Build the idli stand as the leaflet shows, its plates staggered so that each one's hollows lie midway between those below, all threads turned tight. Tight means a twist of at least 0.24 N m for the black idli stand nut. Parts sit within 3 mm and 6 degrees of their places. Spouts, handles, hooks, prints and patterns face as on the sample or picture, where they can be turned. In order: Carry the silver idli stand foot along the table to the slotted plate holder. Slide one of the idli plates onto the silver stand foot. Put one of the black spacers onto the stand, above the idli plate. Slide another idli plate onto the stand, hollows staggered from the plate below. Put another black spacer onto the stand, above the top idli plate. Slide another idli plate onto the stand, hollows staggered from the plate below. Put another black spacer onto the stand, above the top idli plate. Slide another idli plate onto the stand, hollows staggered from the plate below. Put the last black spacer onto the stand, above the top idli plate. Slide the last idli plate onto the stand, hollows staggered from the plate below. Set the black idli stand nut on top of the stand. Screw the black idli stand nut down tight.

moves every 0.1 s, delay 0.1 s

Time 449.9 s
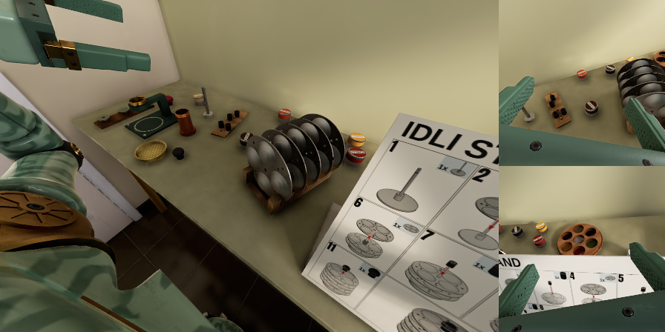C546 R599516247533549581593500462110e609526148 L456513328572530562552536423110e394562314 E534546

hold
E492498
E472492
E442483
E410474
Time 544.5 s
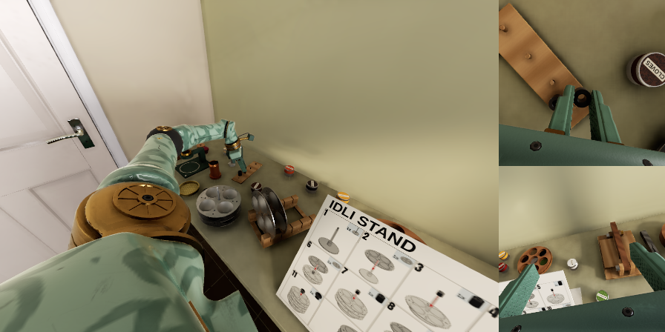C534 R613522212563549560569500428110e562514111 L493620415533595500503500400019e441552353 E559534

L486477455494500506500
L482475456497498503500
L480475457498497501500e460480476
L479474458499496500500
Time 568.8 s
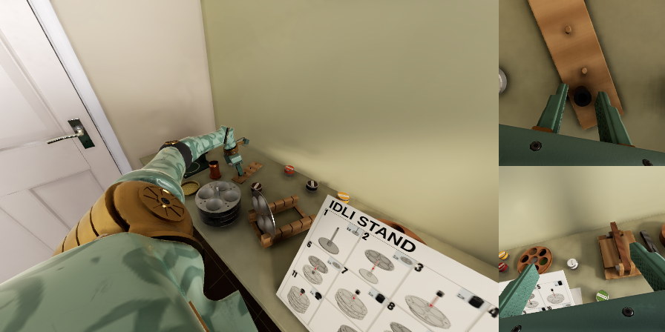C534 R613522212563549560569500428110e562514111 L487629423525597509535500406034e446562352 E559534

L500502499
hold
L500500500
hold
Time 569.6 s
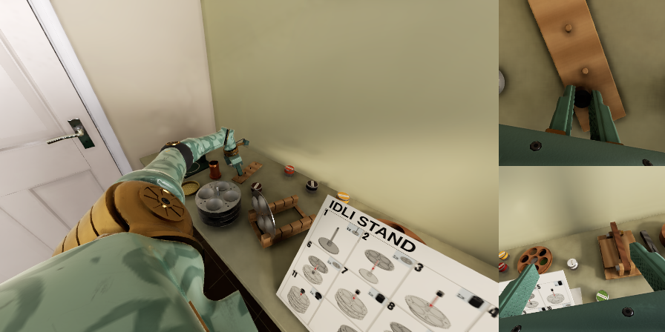C534 R613522212563549560569500428110e562514112 L487631423525597509535500406018e446563352 E559534

L500496499
L500489499
L500479497499500501500
L500468493499501502500
L502469480497503503500
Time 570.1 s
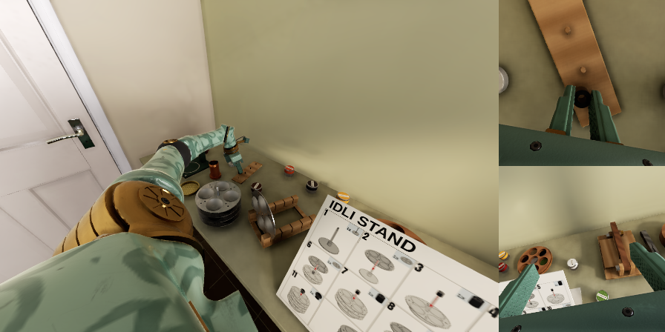C534 R613522212563549560569500428110e562514111 L487627422524597509535500406018e444561352 E559534

L505479462495505505500
L508485450494506506500
L512484448494507506500
L512480450494506505500
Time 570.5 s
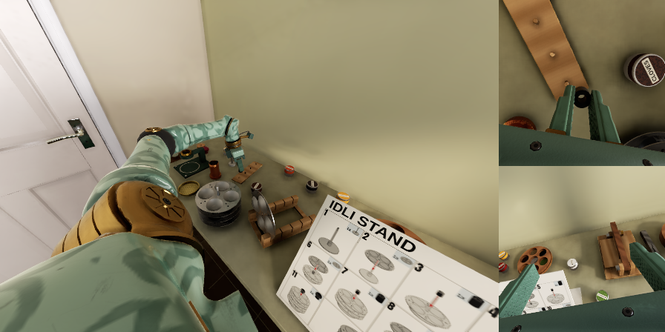C534 R613522212563549560569500428110e562514112 L490615408517598503529497404018e435551351 E559534

L511476453496505503500
L507472455498504501500
L501469456499504499500
L493469458500503497500
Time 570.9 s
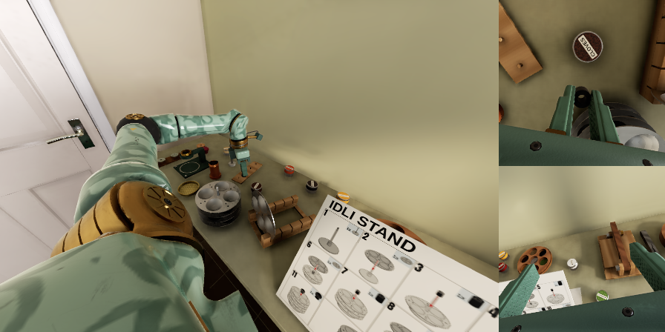C534 R613522212563549560569500428110e562514111 L494605387512599497522494403018e428541348 E559534

L483471461501502496500e470461472
L472474465502502495500e466463463
L464478469503501495500e463466454
L462486474503500495500
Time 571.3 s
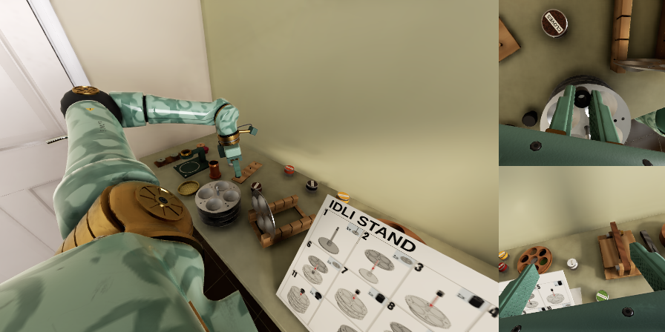C534 R613522212563549560569500428110e562514112 L487592370517599499518496402018e415524335 E559534

L463495480503500495500
L472503487502500496500
L486509494
L496510499
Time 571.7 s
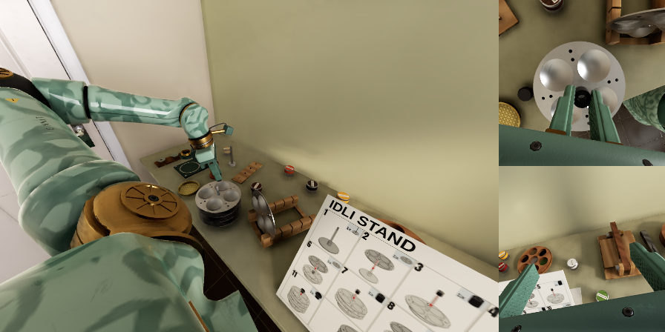C534 R613522212563549560569500428110e562514112 L472590361524597504518500402018e403516317 E559534

hold
L500501500501500500500
hold
hold
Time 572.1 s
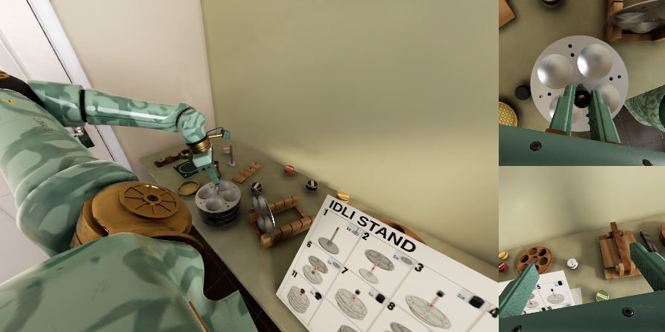C534 R613522212563549560569500428110e562514111 L471592361524597504518500402018e402516316 E559534

hold
L500502500
L500503499
L499504499
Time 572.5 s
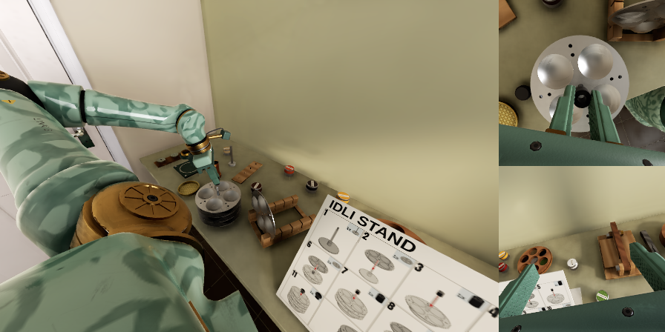C534 R613522212563549560569500428110e562514112 L471593361524597505518500402018e402516317 E559534

L499505499
L500506500
L500505500
L500504500
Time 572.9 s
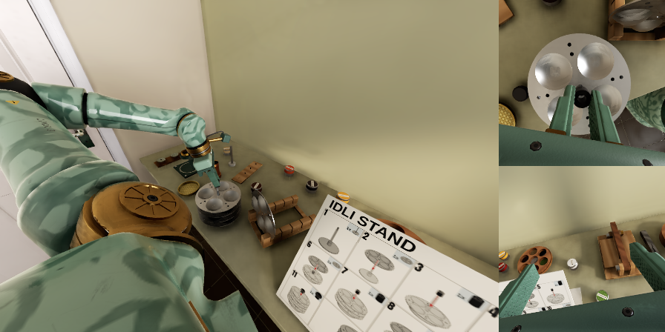C534 R613522212563549560569500428110e562514112 L471595360525597504518500402018e402517317 E559534

L500503500
L500503500
L500503500
hold
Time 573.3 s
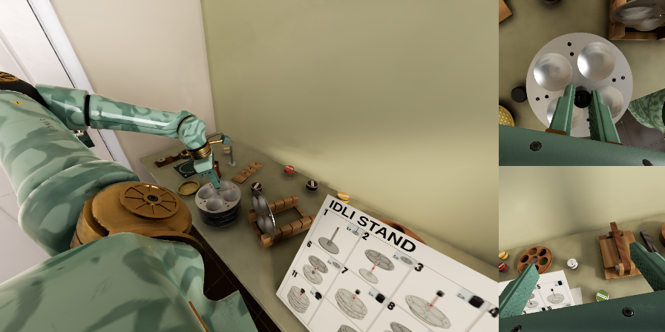C534 R613522212563549560569500428110e562514112 L471597361524597505518500402018e403517318 E559534

hold
hold
L499503500
L500507500
L500512499
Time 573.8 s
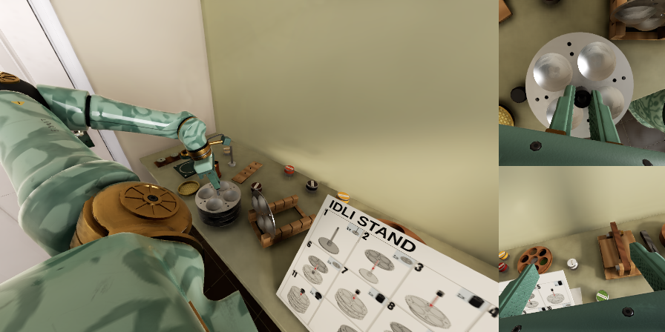C534 R613522212563549560569500428110e562514112 L471597361524597505518500402018e403517318 E559534

L500516499
L500514500
L500509500
L500505500
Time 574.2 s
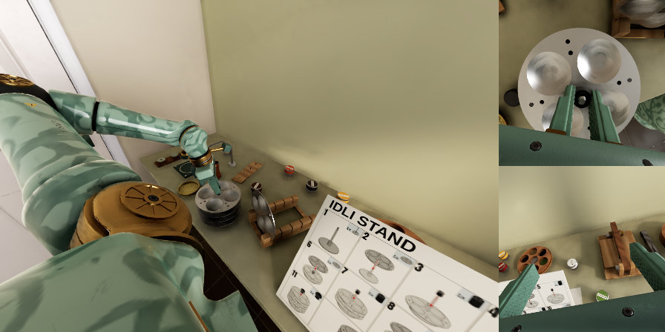C534 R613522212563549560569500428110e562514112 L471603360524597504518500402018e404519320 E559534

L500502500
hold
L500500500500500500516
hold
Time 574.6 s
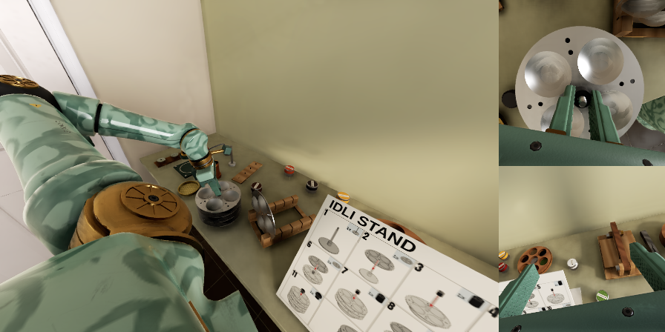C534 R613522212563549560569500428110e562514112 L471605360524597505518500402018e404519321 E559534

hold
L499500500
hold
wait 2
L496495499e496501495
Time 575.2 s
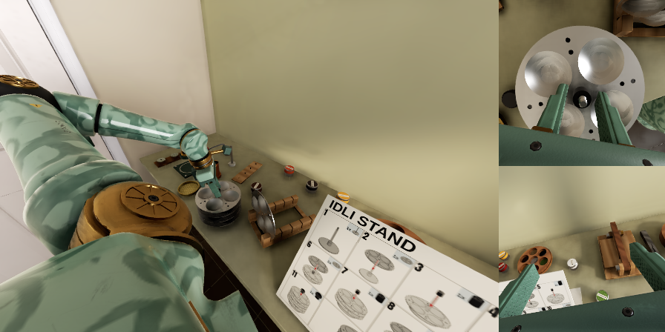C534 R613522212563549560569500428110e562514112 L471605360524597504518500402034e404519321 E559534

L490488498499499500500
L481478497499499501500
L477471499497497501492
L487477507493493502500
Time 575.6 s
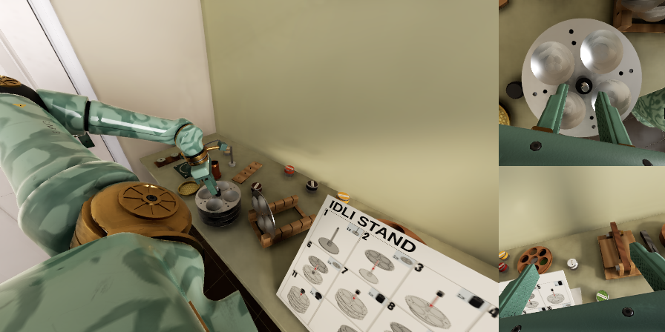C534 R613522212563549560569500428110e562514111 L466600360524597504519499402034e401517316 E559534

L501488516489489504496
L511495519487487505500
L514497518488487505500
L514497514488487505500
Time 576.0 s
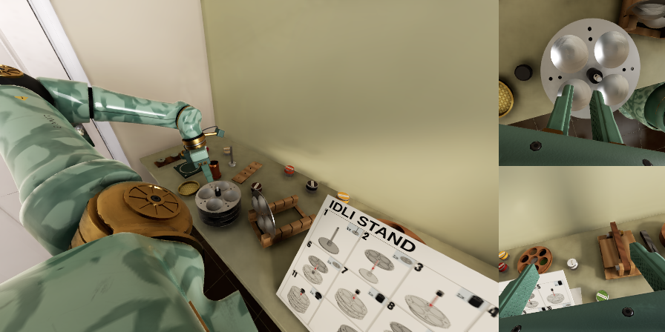C534 R613522212563549560569500428110e562514111 L465593365519598493534487407022e406516321 E559534

L514497512488487505500
L516498511488487506500
L517498509488487506500e519518525
L517498506488487506500
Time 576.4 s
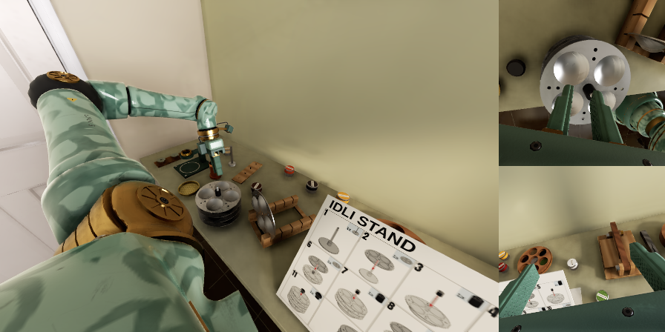C534 R613522212563549560569500428110e562514112 L470592371514597480551475418022e415520334 E559534

L517497503489487506500
L517497501489487506500
L518498499489488507500
L519498497489487507500
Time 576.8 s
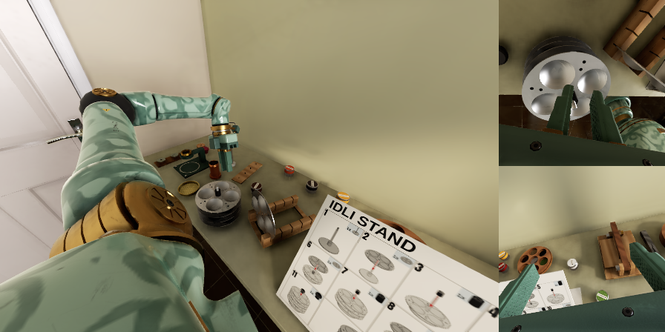C534 R613522212563549560569500428110e562514112 L478591373510593465569468435022e423529343 E559534

L519498495489487507500
L519497493489487507500
L520497491489486507500
L520498489490486507500
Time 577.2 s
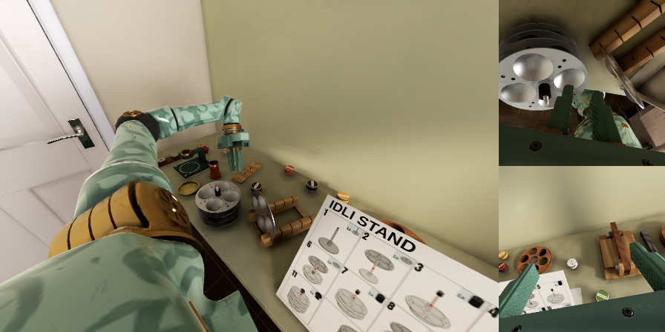C534 R613522212563549560569500428110e562514112 L487590372508587451584467456022e430543349 E559534

L520498487490487507500
L520497484490487508500
L519497483490486508500
L518496482491485507500
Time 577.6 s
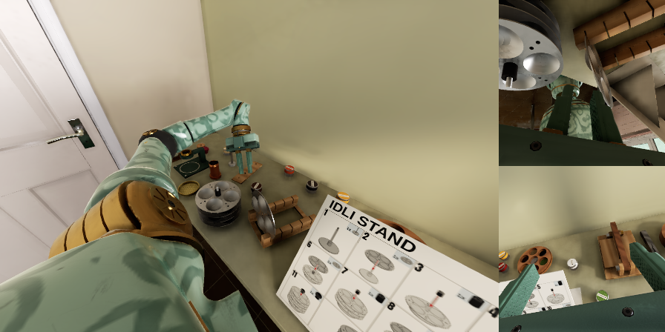C534 R613522212563549560569500428110e562514112 L497589366511578439595474483022e437554351 E559534

L517496482492485507500
L514496482492485508500
L512496482493485508500
L508495483494484507500
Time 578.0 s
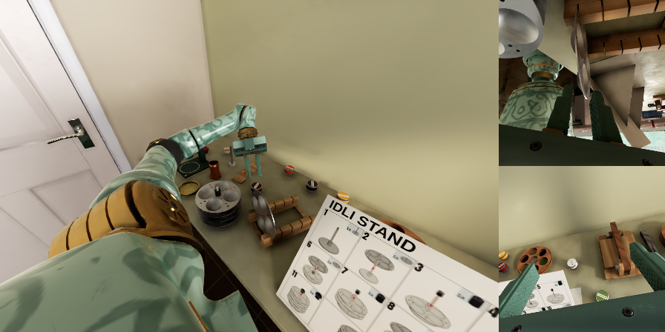C534 R613522212563549560569500428110e562514112 L504587358517572433599485508022e439561351 E559534

L503495486495484507500
L497498491497485506500
L493502496498487505500
L494508499499492504500
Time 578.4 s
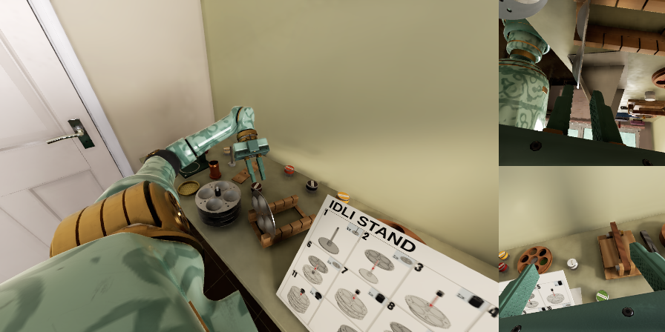C534 R613522212563549560569500428110e562514112 L506586352525570433595496532022e436568348 E559534

L498512500
L500509500
L500503500500500500500
hold
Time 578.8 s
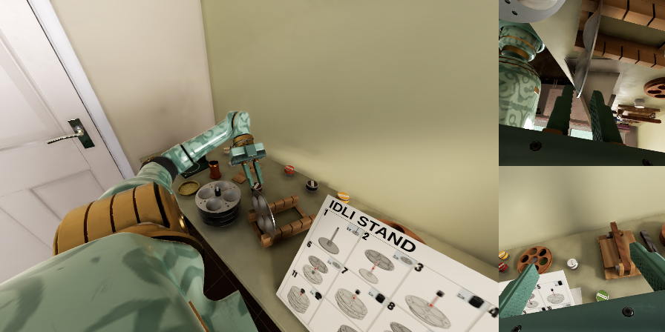C534 R613522212563549560569500428110e562514111 L505590352528570434592500539022e434571345 E559534

hold
L500505500
L500511500500500499497
L500517500
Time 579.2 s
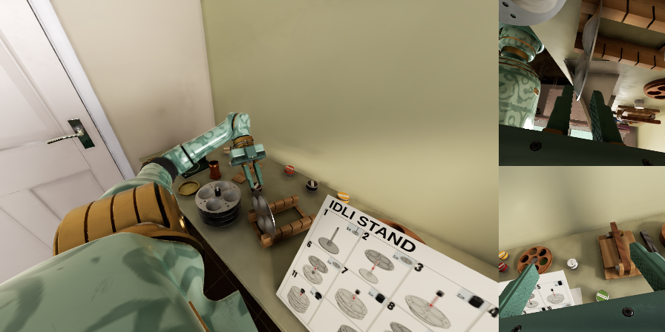C534 R613522212563549560569500428110e562514112 L505592352528570434592500539022e434571345 E559534

L500521500
L500519500
L500514500
L500508500
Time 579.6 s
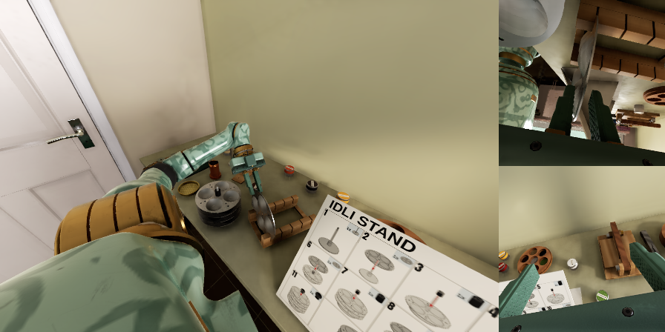C534 R613522212563549560569500428110e562514112 L505600352528570434592499539019e434575343 E559534

L500503500
hold
L500500500500500500481
hold
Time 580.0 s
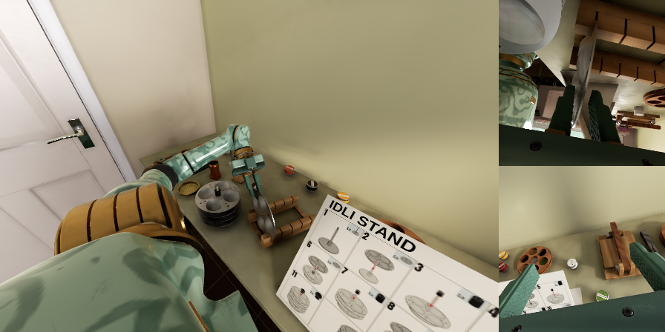C534 R613522212563549560569500428110e562514112 L505601352528570434592499539013e434576343 E559534

hold
hold
L499499499
L499493499
L500486500
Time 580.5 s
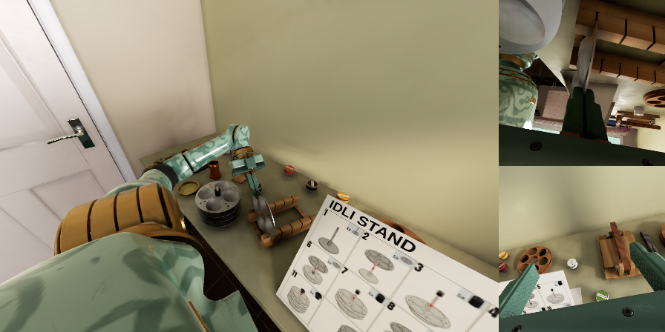C534 R613522212563549560569500428110e562514111 L505601352528570434592499539001e434576343 E559534

L500474500
L499466499500501499500
L497470500503500494500
L494480501505499489500
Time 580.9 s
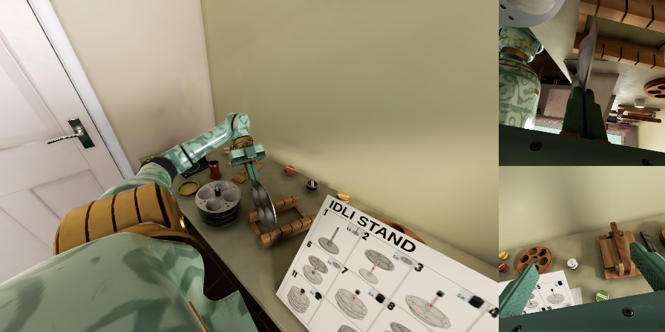C534 R613522212563549560569500428110e562514111 L505591352528570434592499538001e433571345 E559534

L491492502507499487500
L489498503508499485500
L487500503508499484500
L486501503508499485500
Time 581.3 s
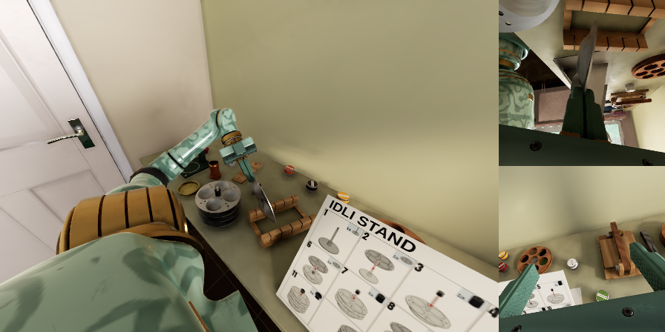C534 R613522212563549560569500428110e562514111 L500586353546569444588473539001e428576340 E559534

L485501504508498485500
L483500504508498485500
L481500504508498485500
L481500504508499485500
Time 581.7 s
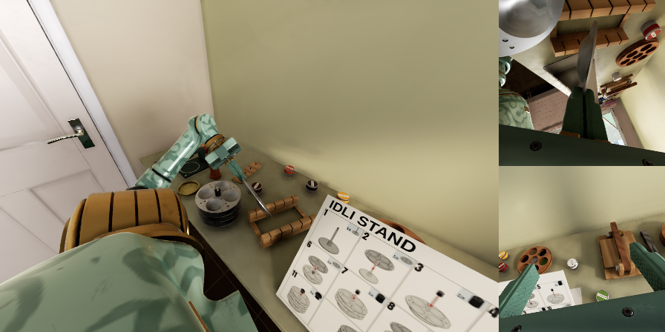C534 R613522212563549560569500428110e562514111 L493587355563563454578449536001e422585330 E559534

L480500504508499485500
L479500504508498485500
L478501504508497484500e496516476
L478501504509498484500e498515478
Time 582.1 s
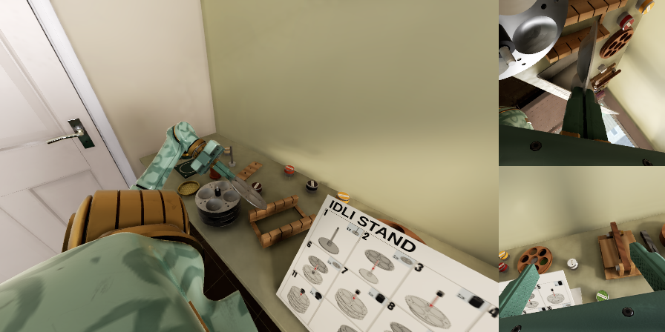C534 R613522212563549560569500428110e562514111 L485587357576553462564430531001e418592319 E559534

L477501504509498485500
L476500505508498485500
L476500505508498485500
L476501504508498485500
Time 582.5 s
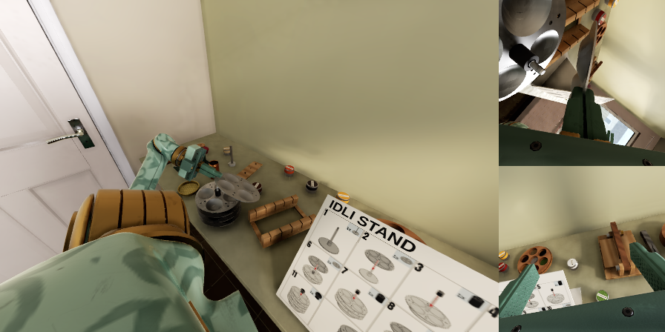C534 R613522212563549560569500428110e562514112 L474587359589535472541412521001e417597310 E559534

L476502504508497485500
L475502504508497485500
L475502504509498485500
L475503504509498485500
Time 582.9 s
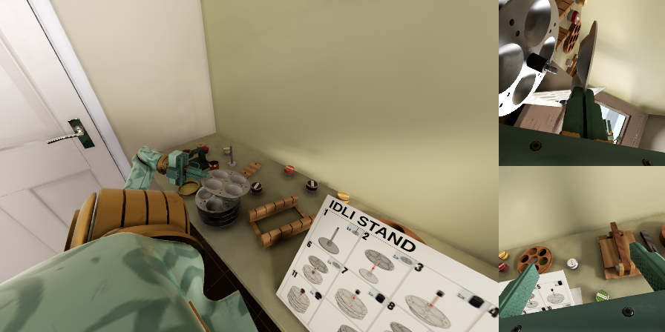C534 R613522212563549560569500428110e562514112 L463588361597516480519402511001e415599304 E559534

L479508503507498487500
L484513502505498490500e501503496
L492515501503499494500
L498513501
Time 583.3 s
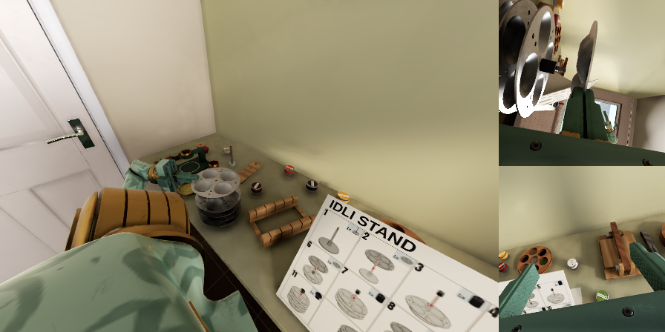C534 R613522212563549560569500428110e562514112 L454592363599501484501400501001e414599301 E559534

L500508500
hold
hold
hold
L500500500
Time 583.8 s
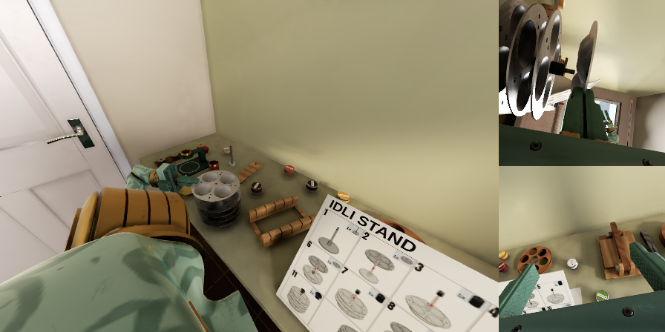C534 R613522212563549560569500428110e562514112 L454595363599500483500400501001e414599301 E559534

L500502501
L500504501
L501504500
L501505500
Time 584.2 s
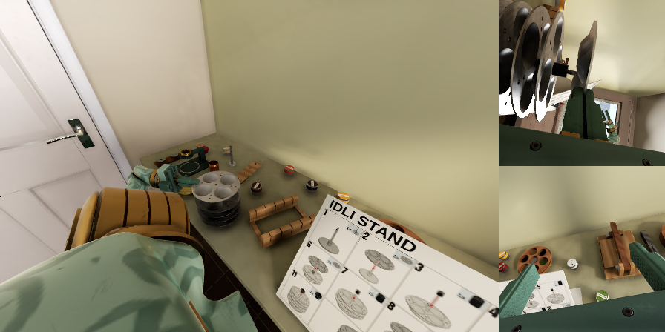C534 R613522212563549560569500428110e562514111 L454597363599500483500400501001e414599301 E559534

L500505500
L500505500
L500504500
L500503500
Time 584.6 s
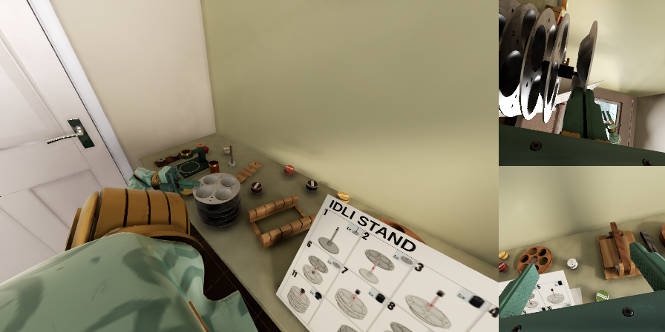C534 R613522212563549560569500428110e562514112 L455599363599500483500400501001e414599301 E559534

hold
hold
L500501500
L500501500500500501500
